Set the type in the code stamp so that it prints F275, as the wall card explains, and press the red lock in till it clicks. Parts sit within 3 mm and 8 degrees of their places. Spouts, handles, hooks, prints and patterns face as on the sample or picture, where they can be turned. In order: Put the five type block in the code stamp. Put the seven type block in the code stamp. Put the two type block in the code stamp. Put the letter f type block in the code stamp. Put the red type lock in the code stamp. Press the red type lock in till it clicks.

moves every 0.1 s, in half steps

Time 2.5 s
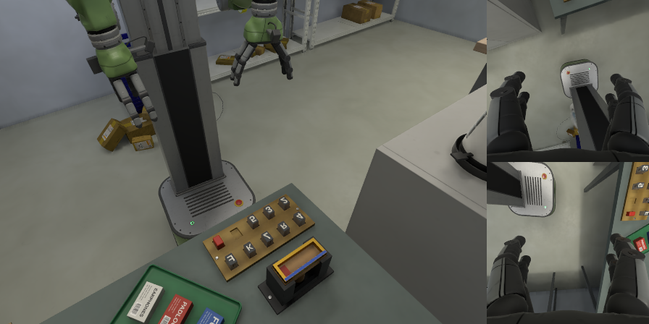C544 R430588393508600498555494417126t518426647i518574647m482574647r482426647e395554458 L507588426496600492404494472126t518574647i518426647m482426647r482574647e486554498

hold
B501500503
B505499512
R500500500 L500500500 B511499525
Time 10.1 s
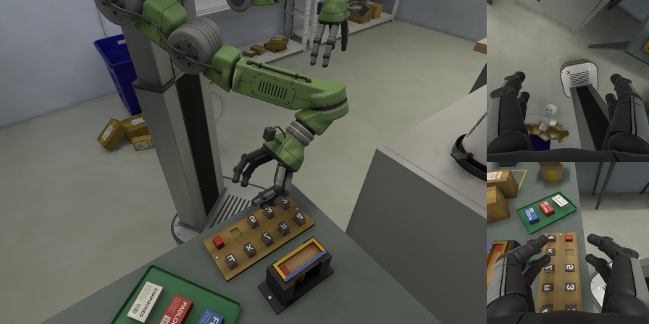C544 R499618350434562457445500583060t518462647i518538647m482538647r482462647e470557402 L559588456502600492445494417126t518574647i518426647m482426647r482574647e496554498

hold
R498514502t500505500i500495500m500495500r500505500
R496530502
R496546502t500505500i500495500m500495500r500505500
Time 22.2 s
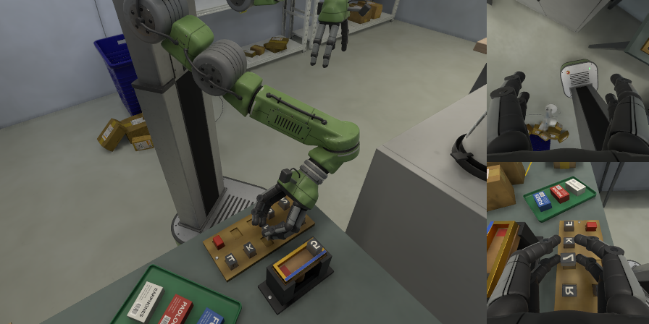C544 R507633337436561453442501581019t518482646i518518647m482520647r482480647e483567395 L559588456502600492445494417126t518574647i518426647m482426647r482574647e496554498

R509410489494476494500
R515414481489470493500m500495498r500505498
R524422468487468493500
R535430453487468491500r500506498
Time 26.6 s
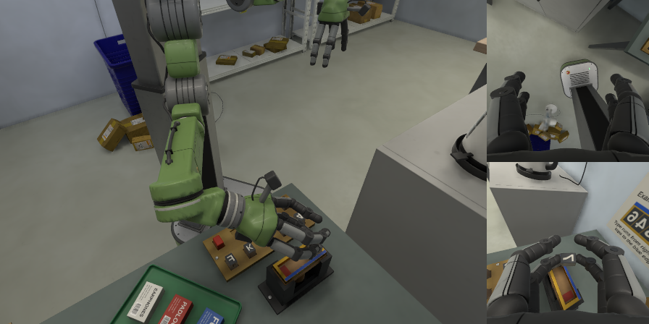C544 R527610318589546503516475405020t518482646i518518647m482519647r482481647e463583394 L558588456502600492445494417126t518574647i518426647m482426647r482574647e496554498

R495512510501466516500
R496514506501466516500
R498514502501466516500
R500514502501466516500
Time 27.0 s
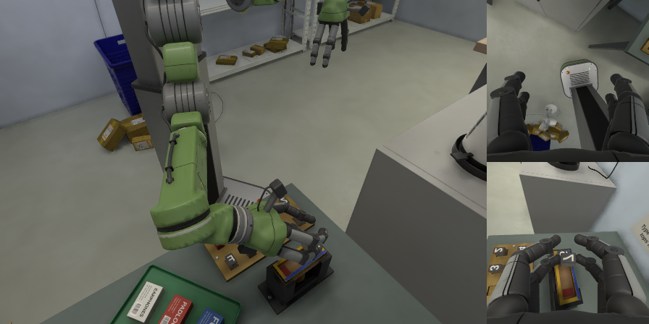C544 R526614320579555525543479412020t518482646i518518647m482519647r482481647e465580382 L558588456502600492445494417126t518574647i518426647m482426647r482574647e496554498

R500514500501472512500m500487495
R502514500501478508500
R500514502500488506500
R498510504
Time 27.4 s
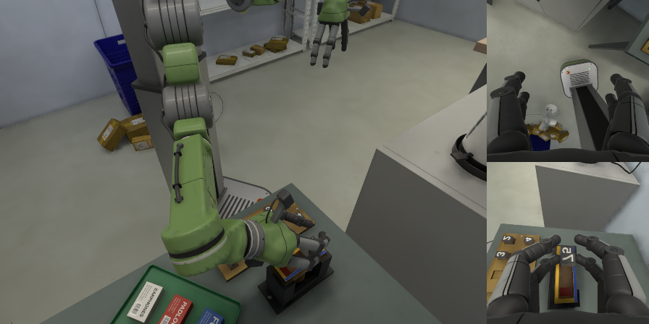C544 R526618320572559536555483418020t518482646i518518647m482518647r482481647e467577373 L559588456502600492445494417126t518574647i518426647m482426647r482574647e496554498

R498504504r500512495
hold
hold
Rr500513496
hold
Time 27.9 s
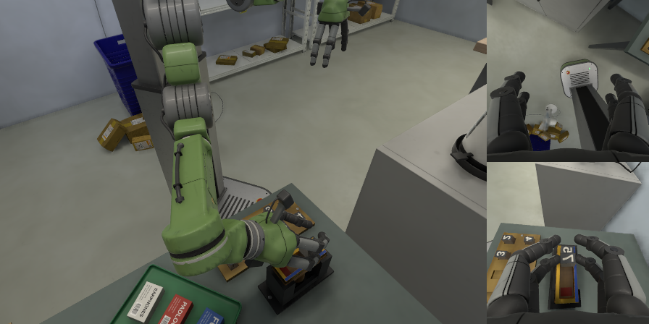C544 R526618320572560536555483418020t518482646i518518647m482518647r482481646e467577373 L558588456502600492445494417126t518574647i518426647m482426647r482574647e496554498

hold
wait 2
Rr500514496
hold
hold
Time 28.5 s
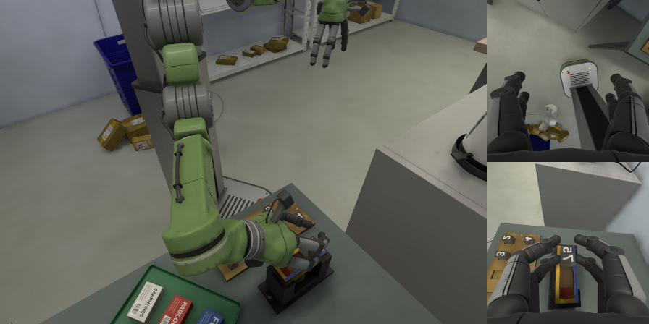C544 R526618320572560536555483418020t518482646i518518647m482518647r482481647e467577373 L558588456502600492445494417126t518574647i518426647m482426647r482574647e496554498

R500504504
R500510504
R498508502r500514495
R498504502
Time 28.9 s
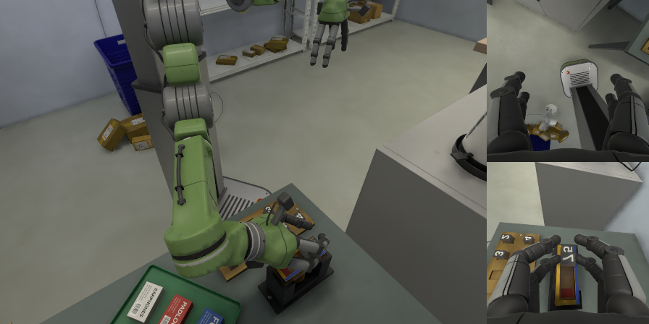C544 R527620320572559536555483418020t518482646i518518647m482519647r482481647e467577373 L558588456502600492445494417126t518574647i518426647m482426647r482574647e496554498

R498504504502500500500
R498502506504500502500
R498502502508500505500r500515495
R502502500513500509500m500487495
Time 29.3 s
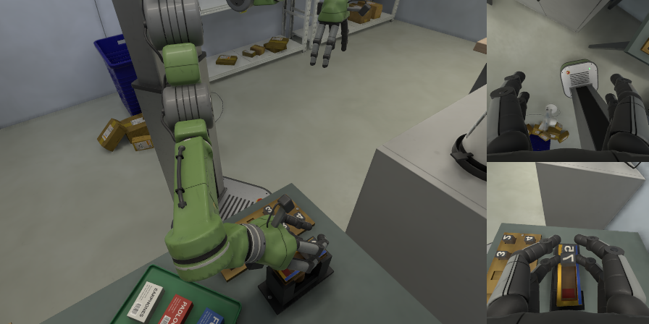C544 R526621320571559538555486418020t518482646i518518647m482519647r482481647e468577372 L558588456502600492445494417126t518574647i518426647m482426647r482574647e496554498

R506506498517500513500
R510508497517500513500
R508506499m500486495
R504504502502500502500r500514495
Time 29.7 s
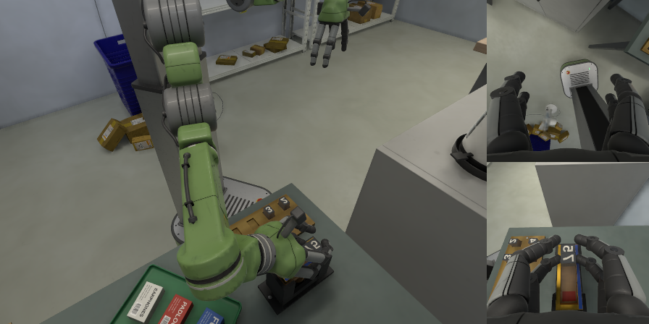C544 R528623319566560545556499417020t518482646i518518647m482519647r482482647e470574366 L559588456502600492445494417126t518574647i518426647m482426647r482574647e496554498

hold
Rm500485495
hold
hold
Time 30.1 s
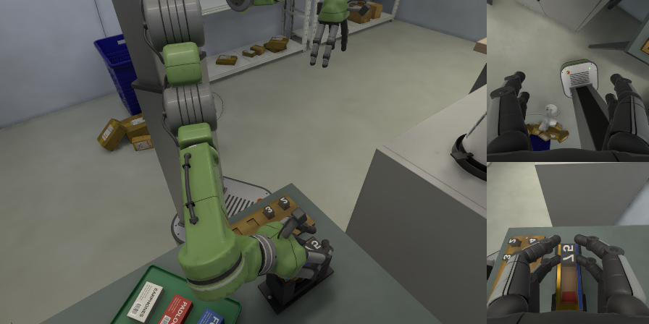C544 R528623319566560545556500417020t518482646i518518647m482519647r482482647e470574366 L558588456502600492445494417126t518574647i518426647m482426647r482574647e496554498

Rt500497500i500503500m500488496r500511495
Rt500491500i500509500m500494496r500504496
Rt500487500i500513500m500501497r500498497
Rm500503497r500496497
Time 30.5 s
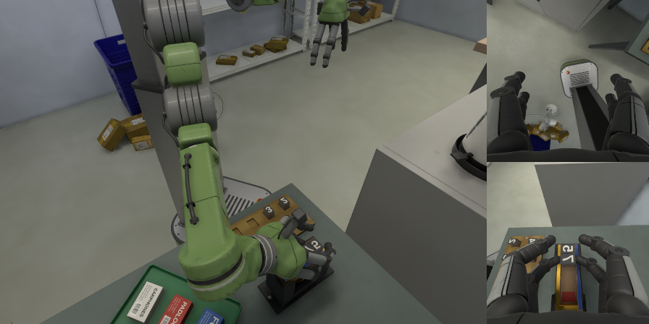C544 R528623319566560545556500417039t518472646i518527647m482520645r482480645e470574366 L558588456502600492445494417126t518574647i518426647m482426647r482574647e496554498

Rm500505499r500495499
Rm500507500r500493500
Rm500508502r500492502
Rm500507503r500493503
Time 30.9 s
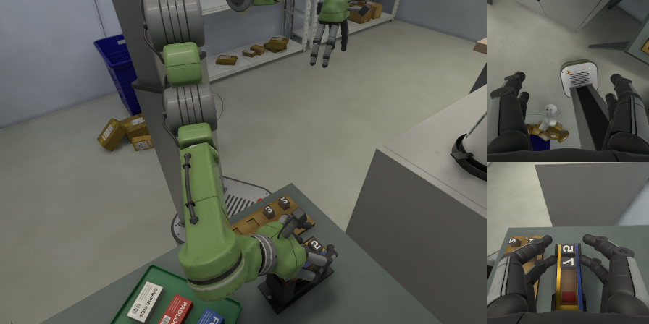C544 R528623319566560545556500417046t518469646i518531647m482527645r482472645e470574366 L558588456502600492445494417126t518574647i518426647m482426647r482574647e496554498

Rm500505502
hold
hold
R498490504
R499482508
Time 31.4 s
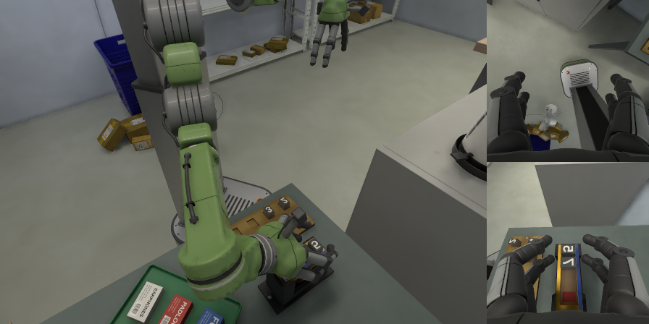C544 R528623320566560545556500417046t518469646i518531647m482531646r482469647e470574366 L558588456502600492445494417126t518574647i518426647m482426647r482574647e496554498

R495470520
R493460541
R489464569
R487474591
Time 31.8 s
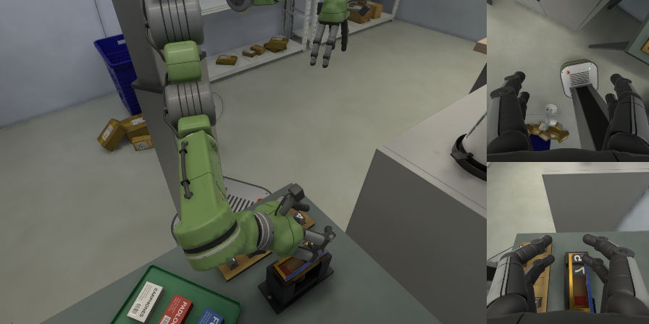C544 R527616325566561544556499417046t518469646i518531647m482531646r482469647e468577376 L558588456502600492445494417126t518574647i518426647m482426647r482574647e496554498

R485492601
R485508603500498500500
R485524599
R485538593502500502500
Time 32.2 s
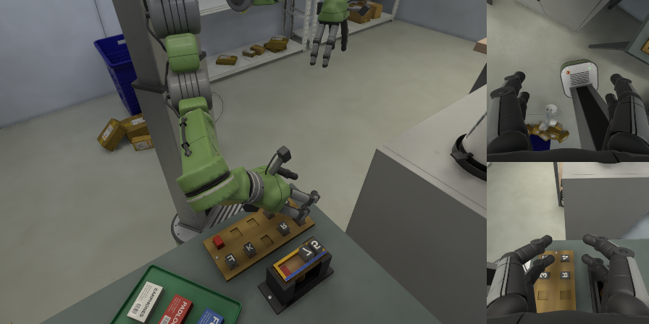C544 R524616347566561543556499417046t518469646i518531647m482531646r482469647e464581397 L558588456502600492445494417126t518574647i518426647m482426647r482574647e496554498

R486554583
R489566571
R492568551
R494564531
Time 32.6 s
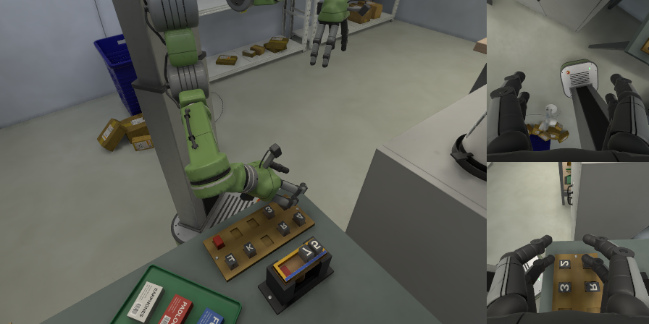C544 R522630364566561544556500417046t518469646i518531647m482531646r482469647e460583410 L558588456502600492445494417126t518574647i518426647m482426647r482574647e496554498

R497550514
R498532504498500500500
R498516500
hold
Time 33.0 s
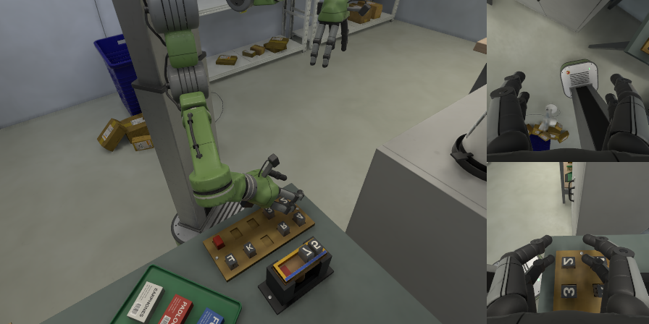C544 R521638366566561544556500417046t518469646i518531647m482531646r482469647e460583411 L558588456502600492445494417126t518574647i518426647m482426647r482574647e496554498

hold
hold
R500512502t500505500i500495500m500495500r500505500
R500526502
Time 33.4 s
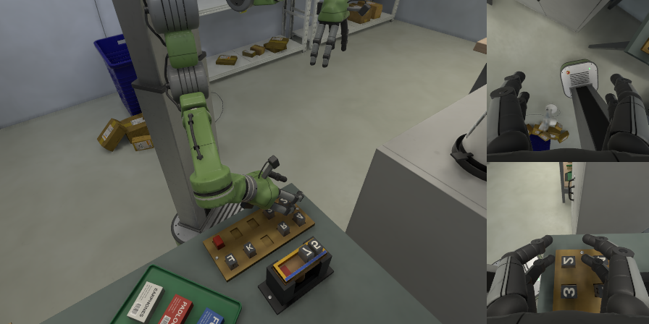C544 R521640366565562544556500417042t518471646i518529647m482529646r482471647e460583411 L558588456502600492445494417126t518574647i518426647m482426647r482574647e496554498

R498526502i500495500r500505500
R498518502i500496499m500497499r500504499
Rt500505499i500491498m500492498r500509498
Rt500501500i500498500m500499500r500502500
